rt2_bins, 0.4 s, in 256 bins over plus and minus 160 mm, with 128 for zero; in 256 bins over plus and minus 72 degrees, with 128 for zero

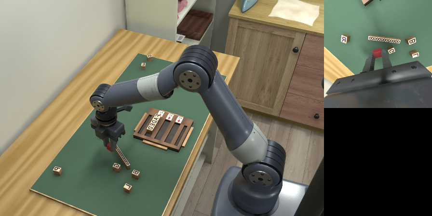R 570 -12 96, 1 0 -100, -96 28 -1, 23. Base. Camera 141 713 1079, 22 -68 -70, -95 -32 1

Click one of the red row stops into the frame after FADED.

0 82 57 126 128 129 143 233 128 128 128
